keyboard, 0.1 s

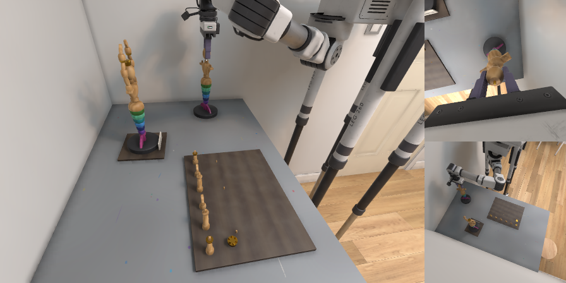R -14 218 888, 0 100 1, -16 -1 99, 33. Base. Camera 495, 2 60 80, 100 -3 0

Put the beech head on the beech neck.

> x8
